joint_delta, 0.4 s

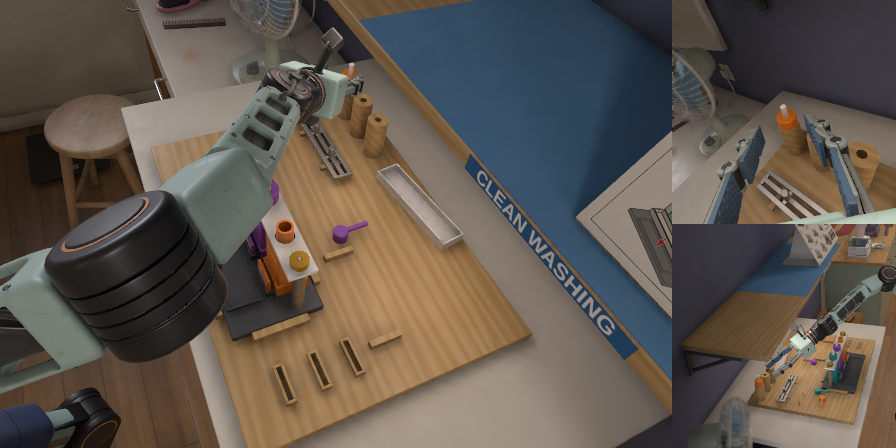R joints 40 63 68 90 -126 13 70, 804 113 150, 81 40 -43, 44 -90 0, 56. Torso joints 307. Base. Camera 250 -398 671, 48 41 -78, 72 -69 8

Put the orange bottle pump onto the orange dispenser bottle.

R463516477452523488476500 B500500500
